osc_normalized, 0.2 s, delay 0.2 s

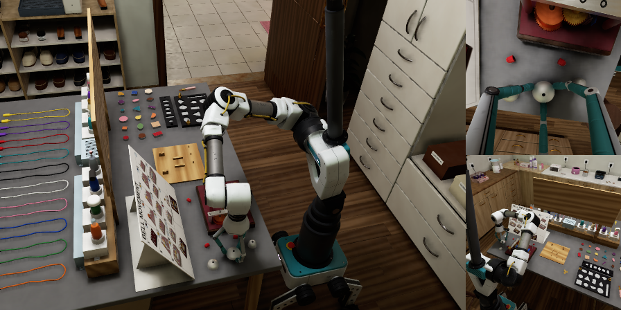R 471 197 22, 0 0 -100, -94 34 0, 46, tips 0 -29 199, 26 15 200, -25 15 199. Base. Camera 758 982 1228, -23 -71 -67, -96 26 6

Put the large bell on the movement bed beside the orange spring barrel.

[0.036, -0.214, 0.158, 0.001, -0.001, -0.393, 0.65, 0.000, 0.000, 0.000, 0.000, 0.000, 0.000, 0.000, 0.000, 0.000, 0.000, 0.000, 0.000]
